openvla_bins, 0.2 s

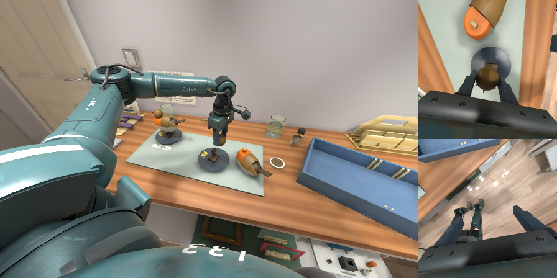R 454 143 95, 0 78 62, 81 37 -46, 110. L 46 1 568, -1 78 63, -60 50 -63, 46. Base. Head 36 39. Camera 491, 0 -78 -62

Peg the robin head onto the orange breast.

128 128 128 128 128 128 255 166 124 119 128 166 159 81 128 128 128 128 128
